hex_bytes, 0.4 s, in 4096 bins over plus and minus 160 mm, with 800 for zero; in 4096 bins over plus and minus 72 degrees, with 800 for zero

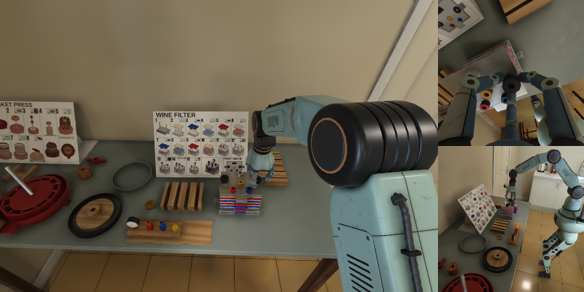R 139 576 501, 0 100 0, 54 0 -84, 27, tips 0 -21 146, 18 13 147, -17 11 147. Base. Head 1 40. Camera 1567, 0 64 77, 100 0 0

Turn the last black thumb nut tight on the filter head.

8037FB7FA7FB7FC8DFC128007BB80183D8218037CA82E802800800800800800
